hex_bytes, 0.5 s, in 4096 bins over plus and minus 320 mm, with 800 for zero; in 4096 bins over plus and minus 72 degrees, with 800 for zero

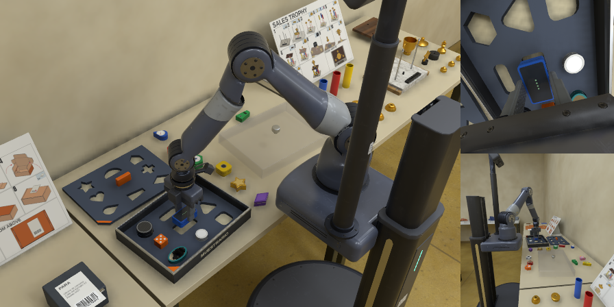R -105 1165 1089, 1 100 0, 76 0 -65, 39. Base. Camera 1232, 2 65 76, 100 -2 0

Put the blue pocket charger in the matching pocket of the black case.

7FD7FE834800800800FFF800800800
